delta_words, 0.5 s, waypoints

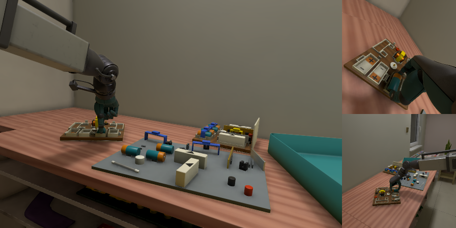R -233 200 752, 0 100 -1, -19 1 98, 24, tips 14 15 122, 15 75 123, 7 33 70, -8 28 64, -17 31 57. Base. Camera 244, 1 18 98, 100 -6 0

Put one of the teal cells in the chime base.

R down 1 near 1 tipaway 0 open 5t500496500i500504500m500500501r500500501l501500501 B500501500
